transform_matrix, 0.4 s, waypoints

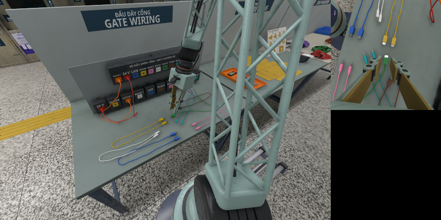R 532 -159 82, -4 21 -98, 99 16 0, 29. Base. Head -29 44. Camera 50 171 631, 63 -35 -70, -48 -88 0
matrix: -0.157 0.987 -0.035 0.532 0.965 0.161 0.207 -0.159 0.210 -0.001 -0.978 0.082; gripper: 0.029
base: 0.000 0.000 0.000
head: -0.505 0.776

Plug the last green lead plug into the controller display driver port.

matrix: -0.150 0.988 -0.034 0.534 0.966 0.153 0.207 -0.167 0.210 -0.001 -0.978 0.027
base: 0.000 0.000 0.001
